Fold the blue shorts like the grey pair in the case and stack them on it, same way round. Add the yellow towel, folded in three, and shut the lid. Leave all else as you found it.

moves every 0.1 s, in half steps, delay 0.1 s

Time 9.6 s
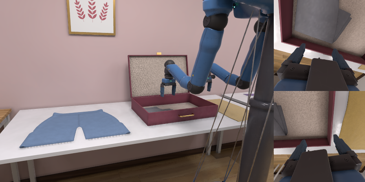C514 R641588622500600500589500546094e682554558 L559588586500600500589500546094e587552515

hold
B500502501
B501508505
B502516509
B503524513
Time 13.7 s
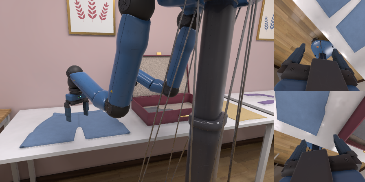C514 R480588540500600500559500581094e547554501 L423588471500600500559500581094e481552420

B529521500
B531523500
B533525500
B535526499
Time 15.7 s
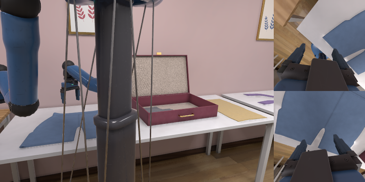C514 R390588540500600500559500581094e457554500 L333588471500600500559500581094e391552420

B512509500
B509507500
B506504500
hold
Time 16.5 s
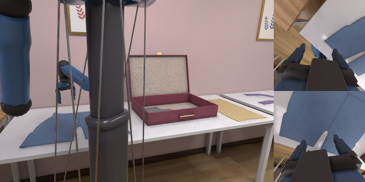C514 R384588540500600500559500581094e449554500 L327588471500600500559500581094e383552420

R498528501e500530500 L498528501e500530500
R498540501e500540500 L498540501e500540500
R500548500e502542499 L500548500e502542499
R502550499e504542499 L502550499e503542497
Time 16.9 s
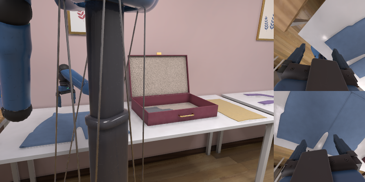C514 R384595540500600500559500581094e449559500 L326595471500600500559500581094e383558420

R500544500e502540499 L502544499e502540499
R500538500e500540500 L500538500e500540500
R500536500e500540500 L500538500e500540500
R500538500e500540500 L500538500e500540500
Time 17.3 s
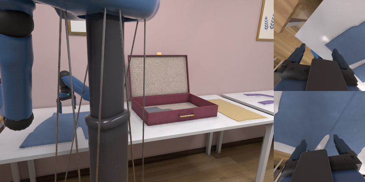C514 R384605540500600500559500581094e450568500 L327605471500600500559500581094e384567419

R500538500e500540500 L500538500e500540500
R500538500e500540500 L500538500e500540500
R500538500e500540500 L500538500e500540500
R500538500e500540500 L500538500e500540500
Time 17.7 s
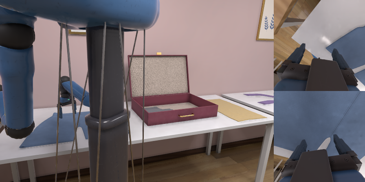C514 R384614540500600500559500581094e450577500 L327614471500600500559500581094e384576419

R500536500e500540500 L500536500e500540500
R500528500e496540501 L500528500e499540503
R500514500e496526501 L500514500e499526503
hold
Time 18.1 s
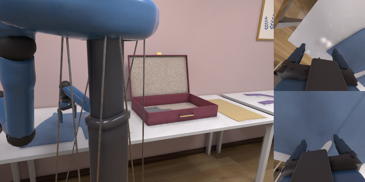C514 R384621540500600500559500581094e449586500 L327621471500600500559500581094e383585420

hold
R501502497
hold
hold
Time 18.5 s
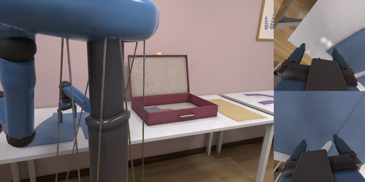C514 R384621540500600500559500581094e449587500 L327621471500600500559500581094e383586420

R496502506500502500500 L502502499500502500500
R490502514503504501495 L505502503500504500495
R483500525503508503500 L510502505500508500500
R473500534503512503489 L513502508500512500489
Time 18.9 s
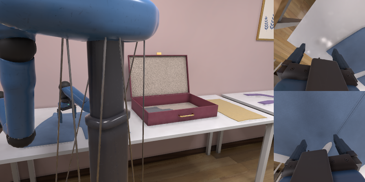C514 R383622542499600501561500579094e448587501 L327622471500600500561500579094e383586420

R463502548505516503500 L518504511500516500500
R454504557508518504492 L521504514500518500493
R451504562508520506500 L523504513500520500500
R451504562508520506493 L524504515500520500493
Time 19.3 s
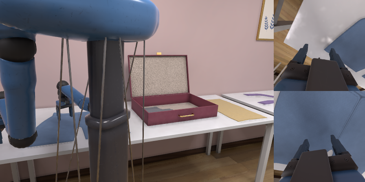C514 R374622553497600505571498571076e441584506 L332622474500600500570500571076e385586419

R451502562508520506500 L524504515500520500500
R450502565509520508494 L525506513500522500494
R450502565509522508500 L525506513502522499500
R451502562508522506493 L523504513502520499493
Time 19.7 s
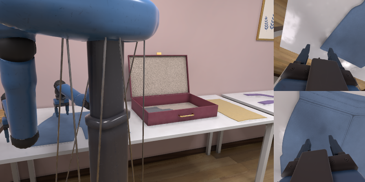C514 R363623567494599512581498559063e432580514 L337624477500600500581500558063e387586419

R449502563508520506500 L523504513500520500500
R452504564508520506494 L524504515499520498494
R454504564508520506500 L524504515499520498500
R454502559508520506496 L521504514500520500496
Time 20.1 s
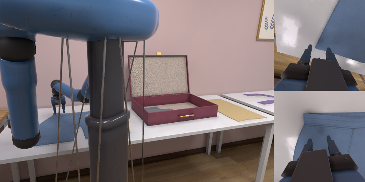C514 R352624581493598518589498545050e422572522 L342624480500600500589500545050e389587419

R460500551508518506500 L518504511500518500500
R467500540506514504500 L516504510500514500500
R479500526503508503500 L512502504500508500500
R488500515503504503500 L507500502500504500500
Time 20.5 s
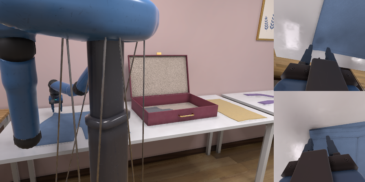C514 R344625592493597523594499533046e413562530 L346625483500600500594500534046e390587419

R494500506
hold
hold
R502500499
L500502500
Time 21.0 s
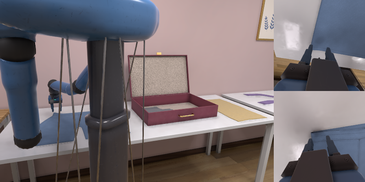C514 R342625593492597524595500532046e411560531 L347625483500600500595500533046e390587419

R502508499 L500508500
R502518499 L502516499502502499500
R500524500 L502526499
R500528500 L502530499
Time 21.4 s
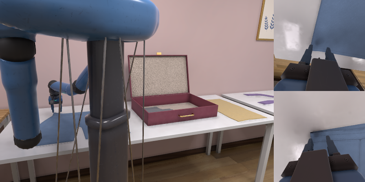C514 R343627593492597524595500533046e411560531 L347627483500600500595500532046e390587419

R502526499 L502528499
R502520499 L501520502
L501510502
R500502500 L500502500
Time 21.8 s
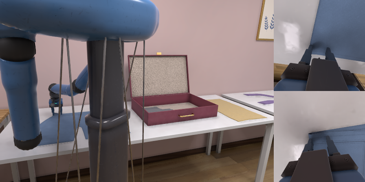C514 R343633593492597524595500532046e410559532 L347633483501600500595499532046e391587418

R500500500500502500497
R500498500500502500508
R500498500
hold
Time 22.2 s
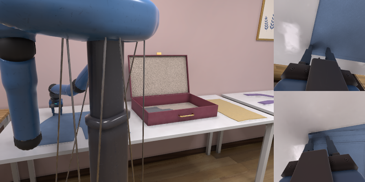C514 R343633593492597524595500532043e410558532 L347634483500600500595499532046e391587418

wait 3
R500500500 L500500500
R500504500 L500502500
R501504502 L500504500
R501506502 L502502499501500502497
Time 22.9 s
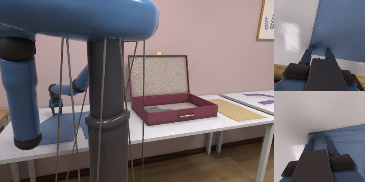C514 R343633593492597524595500532044e410558532 L347634483500600500595499532046e391587418

R501506502 L502502499
R501506502 L500502500500500500500
R501508502 L500504500499500498496
hold
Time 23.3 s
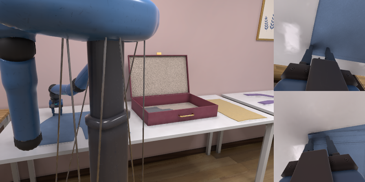C514 R343634593492597524595500532044e409557532 L347634483500600501595500532043e391587417

R500508500500500500492 L498504501500500500495
hold
hold
R501508502 L498506501
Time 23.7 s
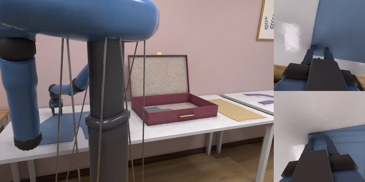C514 R343634593492597524595500532044e409557532 L347635483500600501595500532037e391587417

hold
hold
R503508501500500500495 L501506502500500500493
R505508503 L503506501
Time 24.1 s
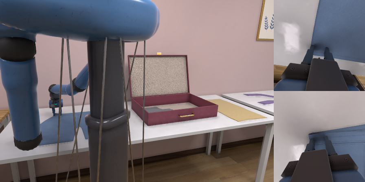C514 R343634593492597524595500532037e409557533 L347635483500600501595500532037e391587417

R505510503500500500493 L505506503498500501490
R508510504 L507506502498500501494
R509510503500500500493 L507506502500500500490
R509508503 L507506502
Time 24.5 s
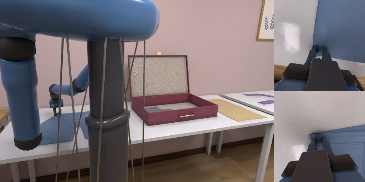C514 R344634594492597524595500532025e410558532 L348635484500600501595500532025e392587417

R509510503500500500494 L507506502500500500496
R510510505 L507508502
R510508505499500498493 L509508501499500498493
R511508503501500497493 L509508501497500499493
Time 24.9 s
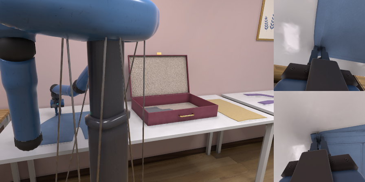C514 R345634594491597524595501532013e412560532 L349635484499600501595500532015e392587417

R509510503 L509508501
R512510504 L511508503
R512508504 L511506501
L506506500
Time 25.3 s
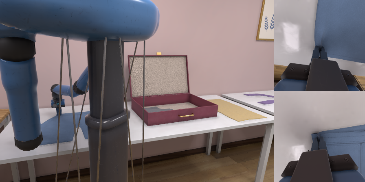C514 R346634595491596525595500532007e413561532 L351635485500600501595500532007e392587417

R505510503
L502508499
hold
hold
R504506501 L502502499500500500500
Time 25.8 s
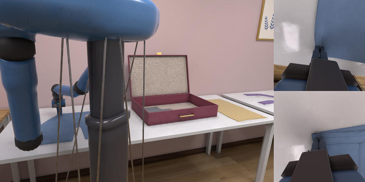C514 R347634595491596525595500532007e413561532 L351635485500600501595500532007e393587417

R504504501 L503494501502500499500
R503496503 L503480501504500501500
R505488503 L503466501507500502500
R504482501 L505456503507500502500
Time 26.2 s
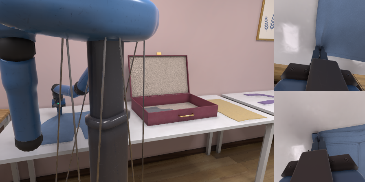C514 R348633595492597525595500532006e414562531 L352632485499600503595500532007e393588416

R504478501500500500490 L506450506509500503500
R504474501 L509448508509500503500
R507474502 L511450507509500503500
R508476504 L513452508511500503500
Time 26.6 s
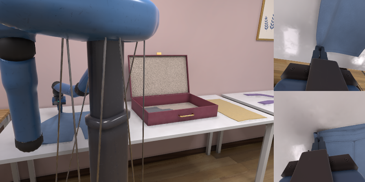C514 R349628595492597525595500532005e415563531 L353621486497599510595500532007e394588415

R509478503 L518452511511500503500
R513478502 L523454511512500504500
R516478503 L525456513512500504500
R516478505 L528456514511500503500
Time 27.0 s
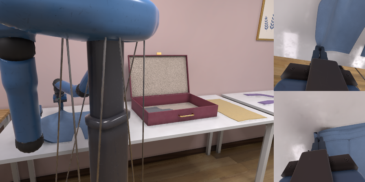C514 R351623596492597525595500532005e417565530 L358610489494598519595500532007e395588414

R516480505 L530458515511500503500
R516484503 L530466513509500503500
R516486503 L525474511508500504500
R511490503 L518482509505500503500
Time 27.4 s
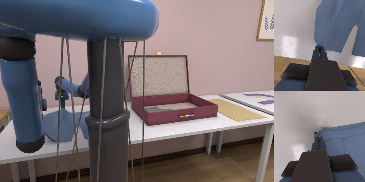C514 R355619597492597525595500532005e419567530 L364602492491596527595500532007e396588414

R507494502 L512488504504500501500
L505494503
hold
hold
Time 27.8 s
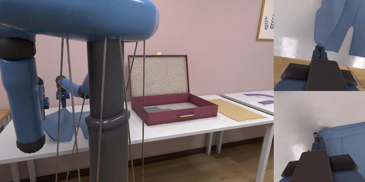C514 R356618597492597525595500532005e420567530 L366600493490595529595500532007e397588414

hold
hold
hold
hold
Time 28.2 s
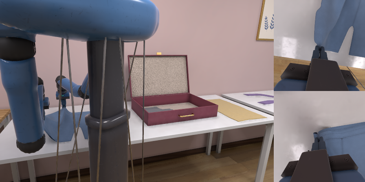C514 R356618597492597525595500532005e420567530 L366600493490595529595500532007e396588414

hold
hold
hold
hold
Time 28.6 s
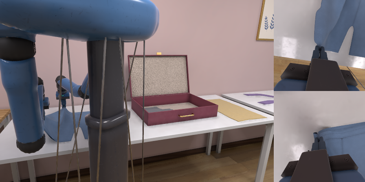C514 R356618597492597525595500532005e420567530 L366600493490595529595500532007e396588414

hold
R497498499 B499499500
R492498496 B498497500
R488498496 B497495500
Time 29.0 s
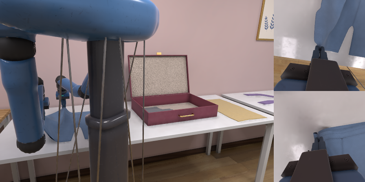C514 R356618597492597525595500532005e420567530 L366600493491595529595500532007e397588414

R486500496 B496493500
R484500495 B494492500
R479498494 B493491500
R476498491 B492489500
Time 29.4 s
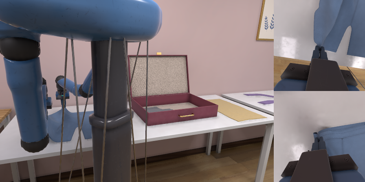C514 R355618597492597525595500532005e421566531 L370600494490595529595500532007e400588415

R473498490 B492488500
R474498492 B491488500
R472500490 B491488500
R471500489 B491488500
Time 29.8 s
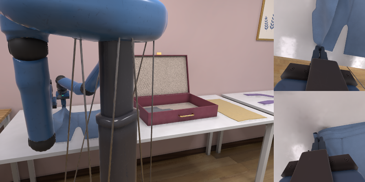C514 R356618597492597525595500532005e423563533 L376600496490595529595500532007e406588417

R472498490 B492488500
R474498492 B492488499
R476498491 B492489500
R479500492 B493490500
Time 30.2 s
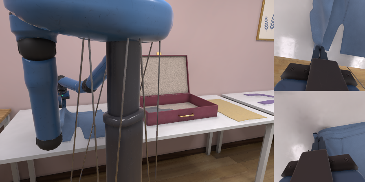C514 R356618597492597525595500532005e425559536 L382600498490595529595500532007e412588419

R481498494 B494492500
R485498494 B495493500
R488500496 B496495500
R491498497 B498497500
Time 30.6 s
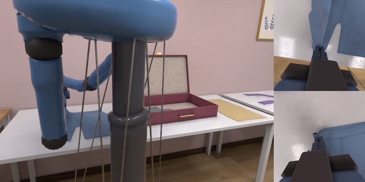C514 R356617597492597525595500532005e427556537 L387600500490595529595500532007e417588421

hold
hold
hold
R500500500
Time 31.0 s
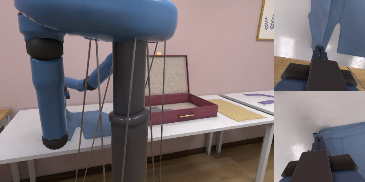C514 R356617597492597525595500532005e427555537 L387600500490595529595500532007e417588421

hold
hold
B500499500
B497495500
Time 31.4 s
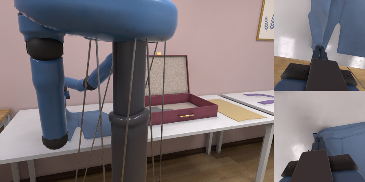C514 R356618597492597525595500532005e427555538 L387600500490595529595500532007e417588421

B492488500
B486481500
B482474500
B478468500
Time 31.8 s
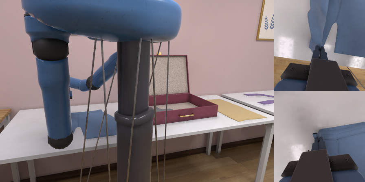C514 R362618599492597525595499532005e432555539 L393600502491595529595499532007e423588423

B475463500
B473461500
B473460501
B473460501
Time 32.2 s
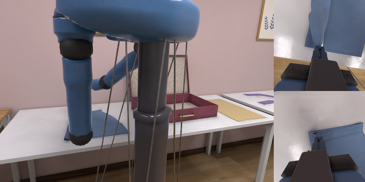C514 R382618606492597525595500532005e450555546 L413600509490595529595500532007e441588429

B474462500
B477466500
B480471500
B484477500
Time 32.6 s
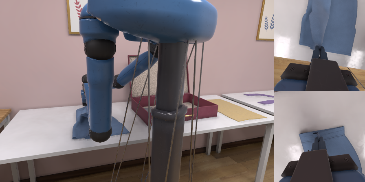C514 R401617613492597525595500532005e469555553 L432600516490595529595500532007e460588436

B489484500
B495492500
hold
hold
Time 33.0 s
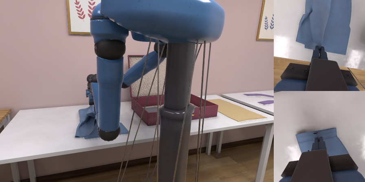C514 R407617615492597525595500532005e478555556 L439600518490595529595500532007e469588439

hold
hold
hold
hold
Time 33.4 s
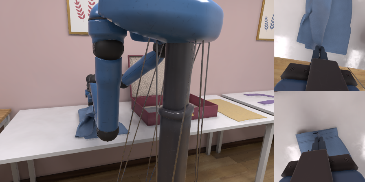C514 R406618615492597525595500532005e477555555 L438600518490595529595500532007e468588439

hold
hold
hold
hold
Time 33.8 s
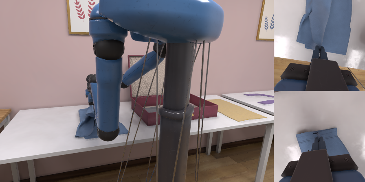C514 R407618615492597525595500532005e478555556 L438600518490595529595500532007e468588439

hold
hold
L504502501
R502502499 L509506501
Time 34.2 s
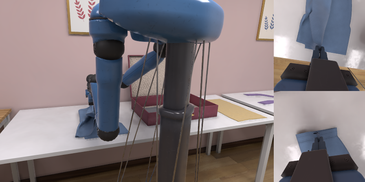C514 R407618615492597525595500532005e478555556 L438600518490595529595500532007e468588439

R503504501 L516510503497500499500
R504506501 L524514503496500499500
R504508501 L533520504495500497500
R507510502 L540526506493500498500
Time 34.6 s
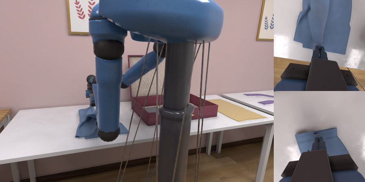C514 R407619615492597525595500532005e478555556 L442603519491596527595500532007e469588438

R507512502 L542530507493500498500
R504512501 L542532507492500496500
R504512501 L542532507492500496500
R504512501 L542532507493500498500
